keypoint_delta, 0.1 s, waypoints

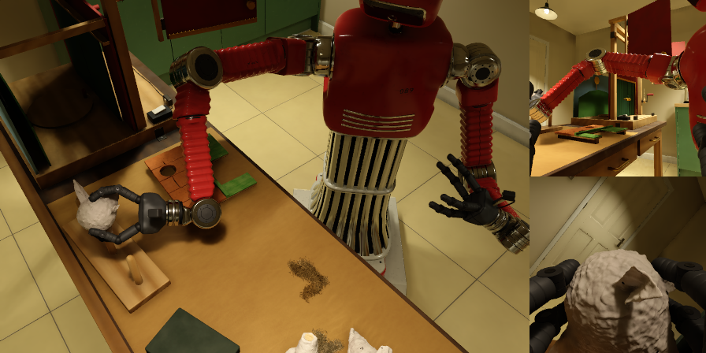R -366 738 606, -96 -20 -19, -1 -66 75, 53, tips 19 -36 146, 18 34 146, -18 40 146, -18 -41 146. L 436 768 735, -81 -47 35, 38 2 92, 126, tips 18 74 147, 18 -74 147, -18 -74 147, -18 74 147. Camera 907, 0 72 70, 100 0 0

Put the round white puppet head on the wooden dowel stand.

R500503500500489511500509489t500505499i501492499m501490499r501511499 L500500500
